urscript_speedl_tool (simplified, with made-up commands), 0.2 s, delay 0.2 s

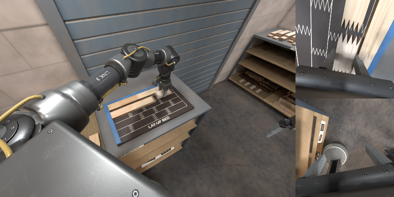R 508 416 162, 0 100 0, 88 0 -48, 110. L 103 586 573, 0 100 0, -47 0 88, 47. Base. Head 29 49. Camera 647, 0 75 66, 100 0 0

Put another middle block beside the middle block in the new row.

right: speedl(in_tool([0.000, 0.000, 0.000, 0.00, 0.00, 0.00]), a=5)
right: rq_move(0)
left: speedl(in_tool([0.047, 0.003, 0.029, 0.00, 0.00, 0.00]), a=5)
left: rq_move(178)
set_base([0.000, 0.000, 0.00])
set_head([0.00, 0.00])
